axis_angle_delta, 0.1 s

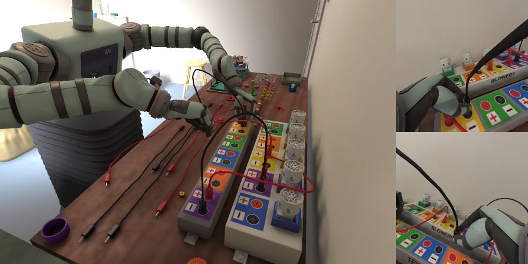R 636 -203 157, 33 44 -83, 94 -7 33, 2, tips 13 28 104, 13 48 106, 6 38 53. L 683 9 82, 4 -58 -81, -100 -7 0, 2, tips 12 -29 105, 13 -49 105, 6 -38 53. Base. Camera 804 -662 437, -33 79 -51, 93 38 -1

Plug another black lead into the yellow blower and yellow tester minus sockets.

right position: 0.0 0.0 0.0; gripper: 0.0; thumb: 0.1 0.9 -0.3; index: 0.2 -0.9 -0.3; middle: 0.0 0.0 0.1
left position: 0.0 0.0 0.0; rotation: 0.15 -0.88 0.46 0.2; gripper: 0.0; thumb: 0.2 -0.9 -0.3; index: 0.1 0.9 -0.3; middle: 0.0 0.0 0.1
base: 0.0 0.0 0.0
